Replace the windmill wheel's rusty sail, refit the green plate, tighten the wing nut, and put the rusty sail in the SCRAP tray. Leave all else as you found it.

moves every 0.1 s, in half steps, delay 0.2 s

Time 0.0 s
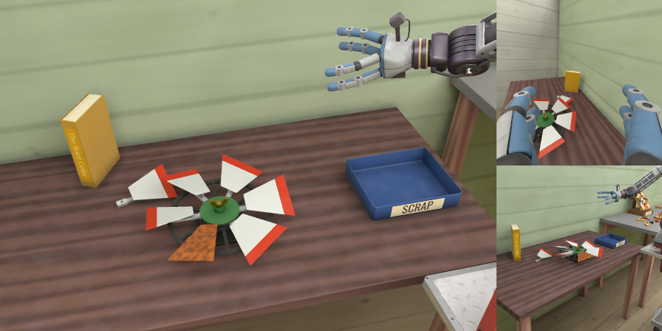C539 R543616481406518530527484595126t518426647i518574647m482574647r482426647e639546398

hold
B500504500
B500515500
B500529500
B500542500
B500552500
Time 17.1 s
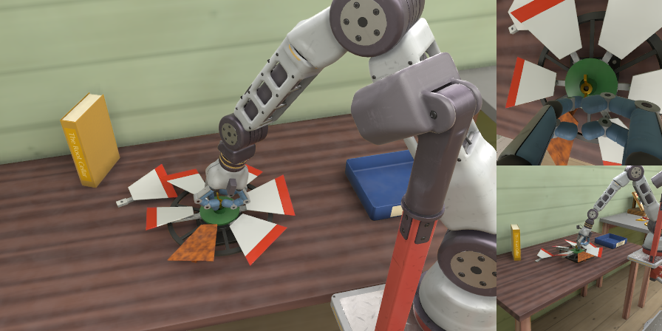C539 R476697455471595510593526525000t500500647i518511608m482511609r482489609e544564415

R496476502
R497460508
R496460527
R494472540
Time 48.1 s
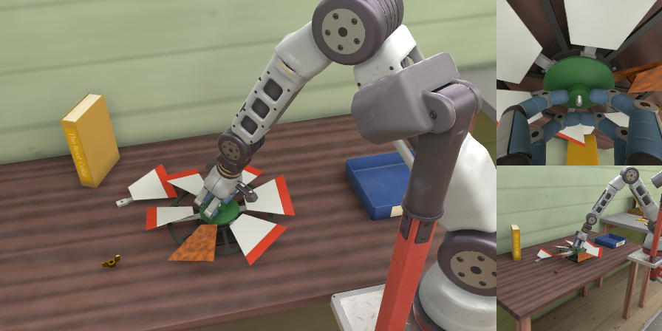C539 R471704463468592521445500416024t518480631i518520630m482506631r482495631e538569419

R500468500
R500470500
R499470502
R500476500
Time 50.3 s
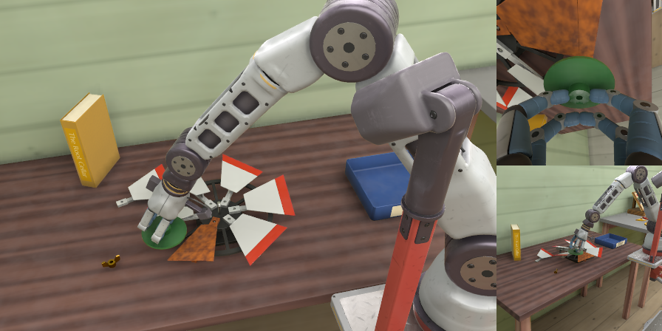C539 R439689427457589513471500404024t518481631i518521630m482506631r482495631e531568400

R448552442498488496500
R464568460497492493500
R479574478497496493500
R488570489497498493500
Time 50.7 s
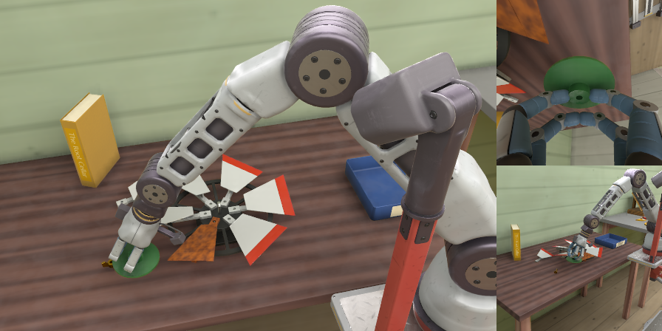C539 R427698414457590508481500402024t518481631i518521631m482506631r482495631e519577396

R493562493499498494500
R498552496501498496500
R498544499
R500532500
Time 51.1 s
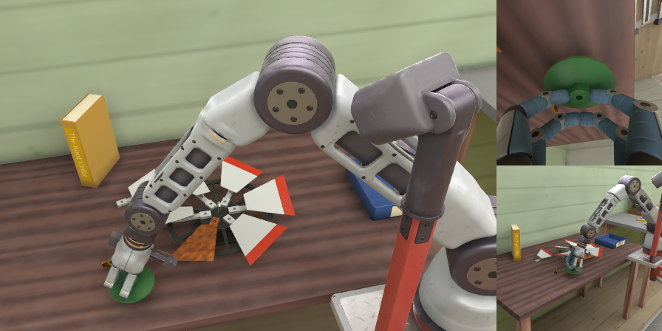C539 R424713411461592507483500401024t518481631i518521631m482506631r482495631e511586397

R501522498
R500510500
hold
hold
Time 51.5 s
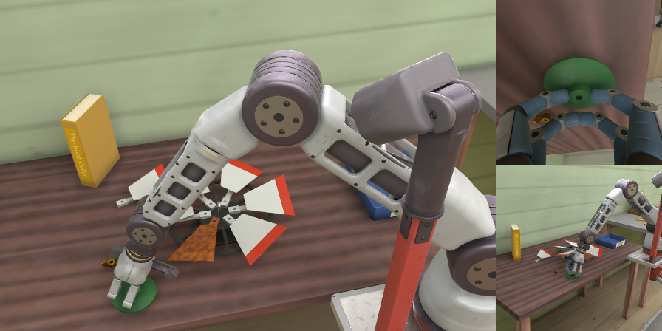C539 R424719411462592507483500401024t518481631i518521631m482506631r482495631e509589397

hold
Rt500513492i500482491
Rt500510494i500486494m500486491r500514491
Rt500503498i500495498m500495497r500505497
R500498500t500499500i500500501m500500501r500500501
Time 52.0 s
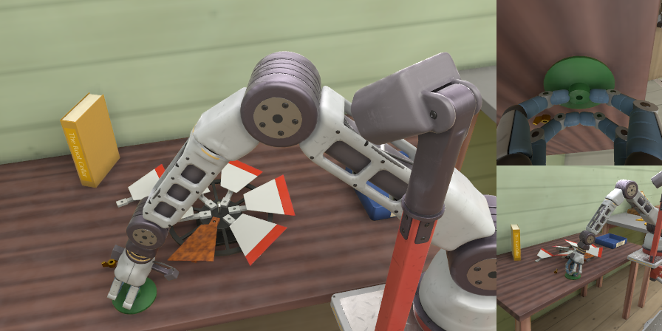C539 R424719411461592507483500401024t518481631i518521631m482506631r482495631e509589397

Ri500501500m500501500r500499500
R500496500t500499500
R500496500i500501499m500501499r500499499
R500490500t500497499i500502499m500503499r500497499
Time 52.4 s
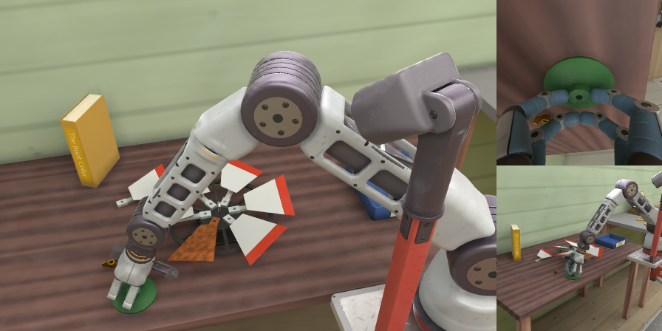C539 R424719411462592507483500401028t518479631i518522632m482507632r482493632e509589397

R503466500t500495499i500506499m500508499r500492499
R504436501t500493501i500509500m500514500r500486500
R508412503499500494500t500492500i500511504m500518500r500482500
R511402508500500490500t500491503i500511509m500517500r500482500
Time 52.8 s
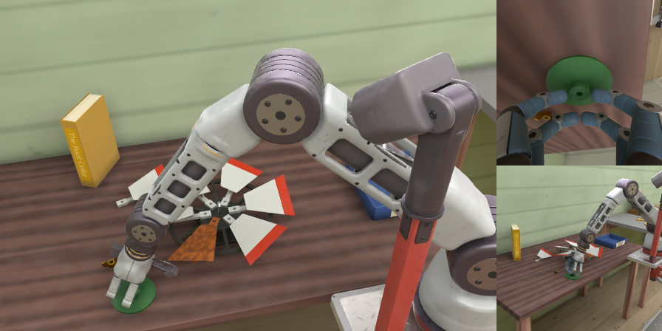C539 R425713411461592507483500401035t518475630i518526630m482512630r482489631e513584396

R526404516498502482500t500490508i500511513m500515504r500485504
R543416523497502473500t500490511i500510511m500513508r500487508
R555442529493504468500t501492512i500510507m500512512r500488512
R565468536493506465500t501491508i500510504m500511512r500489512
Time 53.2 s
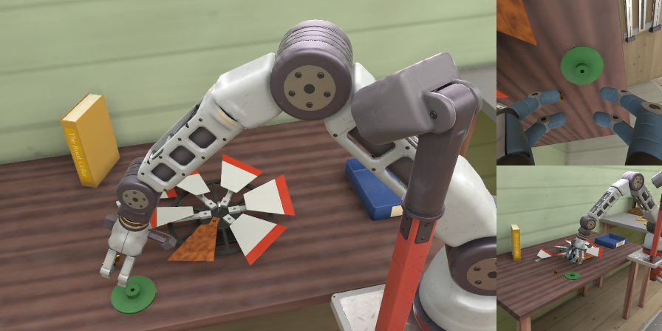C539 R429693414471595506483501402061t518463637i518541642m482532633r482468633e522574396

R572488541494508464500t500491504i500511502m500511508r500489508
R574496540492508463500t500490501i500511501m500510504r500490504
R574504540491510464500t500489500i500511500m500510501r500490501
R573508539493510465500t500487500i500511499m500511500r500489500
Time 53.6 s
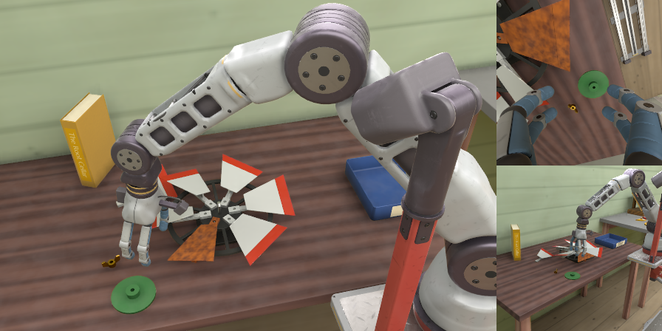C539 R444686421496600502478501402086t518452647i518554647m482547646r482453646e524573401

R564516535492508470500t500488500i500511500m500511500r500488500
R554524531492508473500t500488500i500512500m500511500r500488500
R543526523493506478500t500489500i500508500m500511500r500489500
R530526516494504484500t500492500m500509500r500491500
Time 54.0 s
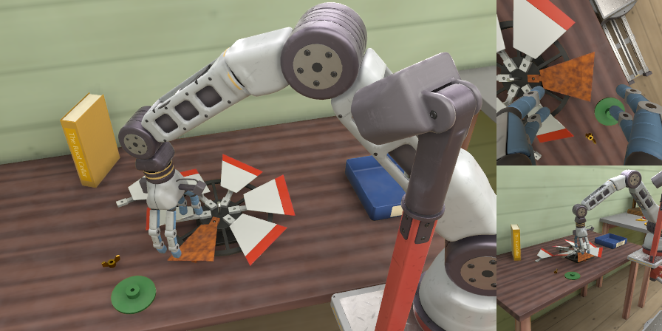C539 R460689429519598495472500404116t519436647i518568647m482560647r482439647e523576407

R516516509497502490500
R505506503t500500499r500498500
Rt500502500m500501500
hold
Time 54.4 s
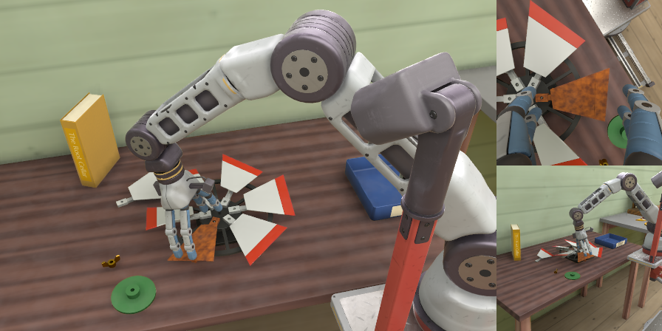C539 R466693432529595491469500405126t519426647i518574647m482571647r482428647e521579410

R498502499
R497518500i500499500
R497534500i500498500
R497536500i500498500
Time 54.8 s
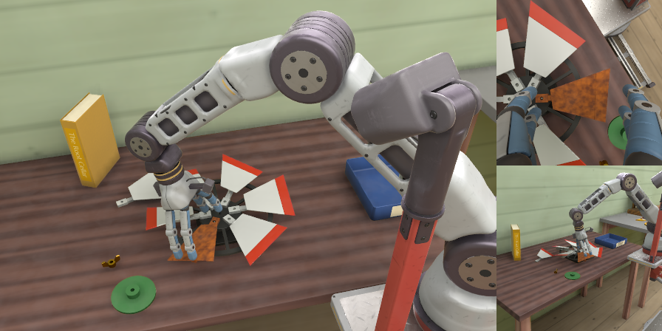C539 R465694432529595491469500405126t519428647i518574647m482572647r482429647e520580410

R498530499
R500526500
R500520500
hold
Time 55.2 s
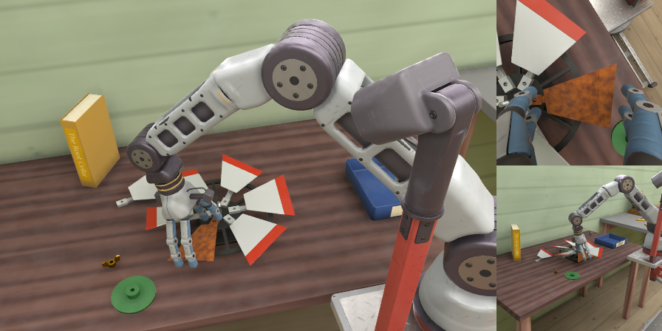C539 R465701432529595491469500405126t519428647i518572647m482572647r482429647e517584411

R500502500
R500500500
hold
Rt500501500i500499500m500499500r500501500
Rt500505500i500496500m500495500r500504500
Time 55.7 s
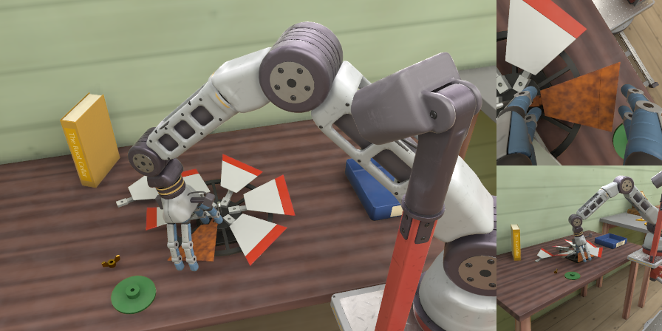C539 R465703432529595491469500405124t519430647i518570647m482570647r482430647e517584411

Rt500508500i500492500m500492500r500508500
Rt500510500i500490500m500490500r500510500
Rt500504500i500499500m500499500r500501500
Rt500502501i500495502m500495502r500505502
Rt500501501i500495502m500494502r500505502
R500496500t500503501i500493501m500493501r500507501
R500492500i500495501r500506501
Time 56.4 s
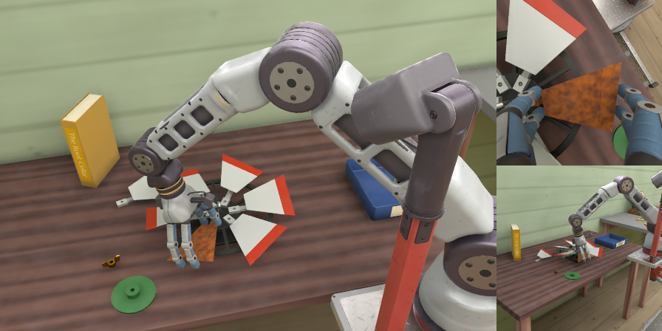C539 R465702432529595491469500405111t519436647i518563648m482563648r482437648e517584411

R500486500i500496500m500496500
R500478500
R500472500m500495501
R500470500500500497500
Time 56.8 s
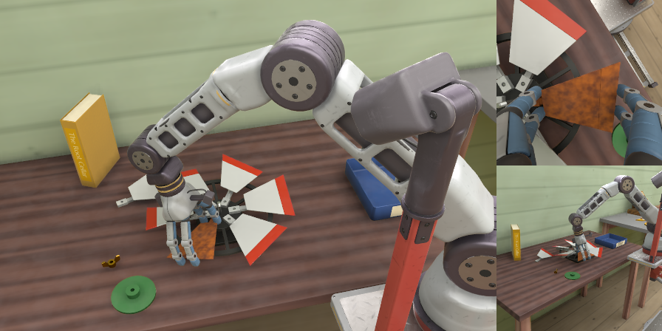C539 R465700432529595491469500405110t519436647i518563647m482563647r482437648e518583411

R500470500
R500474500
R500484500
hold
